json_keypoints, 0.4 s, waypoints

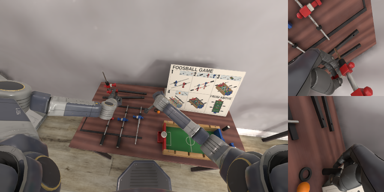R 553 -119 39, 17 -40 -90, 92 39 0, 5, tips 15 33 124, 15 62 125, 7 44 64, -9 41 58, -20 38 54. L 560 194 146, 100 0 -3, 3 -7 100, 8, tips 15 -35 123, 24 -59 125, 6 -57 124, -10 -41 59, -20 -38 54. Base. Head 0 53. Camera 108 0 701, 60 0 -80, 0 -100 0
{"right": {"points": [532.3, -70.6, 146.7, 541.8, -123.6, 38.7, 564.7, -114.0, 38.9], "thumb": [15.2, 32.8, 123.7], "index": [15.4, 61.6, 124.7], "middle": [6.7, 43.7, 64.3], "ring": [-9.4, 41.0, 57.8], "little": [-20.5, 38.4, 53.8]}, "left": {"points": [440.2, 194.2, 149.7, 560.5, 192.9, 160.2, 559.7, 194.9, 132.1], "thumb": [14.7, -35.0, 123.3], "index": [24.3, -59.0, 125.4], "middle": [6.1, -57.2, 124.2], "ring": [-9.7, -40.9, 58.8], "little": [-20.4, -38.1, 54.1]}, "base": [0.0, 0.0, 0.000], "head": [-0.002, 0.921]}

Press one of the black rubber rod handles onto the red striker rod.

{"right": {"points": [533.0, -70.3, 155.5, 544.0, -123.3, 47.9, 562.4, -115.5, 47.8], "thumb": [16.4, 41.8, 121.3], "index": [16.6, 52.6, 121.8], "middle": [6.6, 43.7, 64.2], "ring": [-9.6, 41.3, 57.3], "little": [-19.8, 38.1, 54.2]}, "left": {"points": [439.9, 192.5, 149.2, 560.2, 192.5, 155.8, 559.6, 193.8, 135.8], "thumb": [18.0, -57.4, 114.1], "index": [21.4, -45.9, 120.0], "middle": [5.4, -47.7, 119.6], "ring": [-10.0, -40.4, 58.8], "little": [-19.8, -38.9, 54.2]}, "base": [0.0, 0.5, 0.000]}
